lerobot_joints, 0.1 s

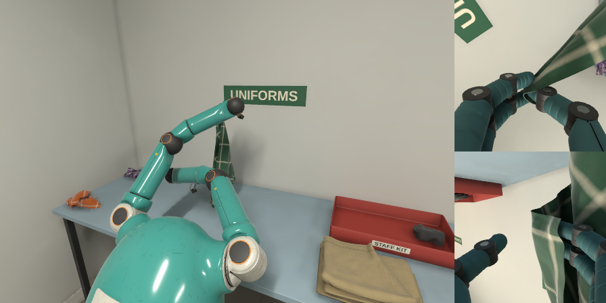R joints 156 -3 -104 55 69 -116 26, 558 111 205, 71 -65 -26, 68 73 1, 50, tips 0 -34 146, 12 33 147, -12 33 147. L joints 170 31 -93 49 -129 108 -145, 631 127 534, 69 68 -25, -54 27 -80, 0, tips 0 4 146, 12 -3 146, -12 -5 148. Torso joints 303. Base. Camera -437 -462 735, 84 44 -32, 46 -89 -3
{"right_j1.pos": 155.9, "right_j2.pos": -3.2, "right_j3.pos": -104.0, "right_j4.pos": 55.2, "right_j5.pos": 69.2, "right_j6.pos": -115.5, "right_j7.pos": 26.0, "right_grip.pos": 40, "right_thumb_x.pos": 0.0, "right_thumb_y.pos": -33.9, "right_thumb_z.pos": 145.7, "right_index_x.pos": 11.5, "right_index_y.pos": 33.1, "right_index_z.pos": 147.0, "right_middle_x.pos": -11.5, "right_middle_y.pos": 32.9, "right_middle_z.pos": 146.9, "left_j1.pos": 169.9, "left_j2.pos": 31.2, "left_j3.pos": -92.7, "left_j4.pos": 49.5, "left_j5.pos": -128.7, "left_j6.pos": 108.0, "left_j7.pos": -145.4, "left_grip.pos": 0, "left_thumb_x.pos": 0.0, "left_thumb_y.pos": 3.9, "left_thumb_z.pos": 145.7, "left_index_x.pos": 11.5, "left_index_y.pos": -3.5, "left_index_z.pos": 146.1, "left_middle_x.pos": -11.5, "left_middle_y.pos": -4.9, "left_middle_z.pos": 147.8, "t1.pos": 302.7, "forward.pos": 0.0, "left.pos": 0.0, "turn_left.pos": 0.0}

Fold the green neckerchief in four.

{"right_j1.pos": 155.9, "right_j2.pos": -3.2, "right_j3.pos": -104.0, "right_j4.pos": 55.2, "right_j5.pos": 69.2, "right_j6.pos": -115.5, "right_j7.pos": 26.0, "right_grip.pos": 40, "right_thumb_x.pos": 0.0, "right_thumb_y.pos": -34.4, "right_thumb_z.pos": 145.9, "right_index_x.pos": 11.5, "right_index_y.pos": 32.9, "right_index_z.pos": 147.2, "right_middle_x.pos": -11.5, "right_middle_y.pos": 32.2, "right_middle_z.pos": 146.4, "left_j1.pos": 169.9, "left_j2.pos": 31.2, "left_j3.pos": -92.7, "left_j4.pos": 49.5, "left_j5.pos": -128.7, "left_j6.pos": 108.0, "left_j7.pos": -145.4, "left_grip.pos": 0, "left_thumb_x.pos": 0.0, "left_thumb_y.pos": -12.1, "left_thumb_z.pos": 137.1, "left_index_x.pos": 11.5, "left_index_y.pos": 7.6, "left_index_z.pos": 140.8, "left_middle_x.pos": -11.5, "left_middle_y.pos": 11.1, "left_middle_z.pos": 140.3, "t1.pos": 302.7, "forward.pos": 0.1, "left.pos": 0.1, "turn_left.pos": 0.0}
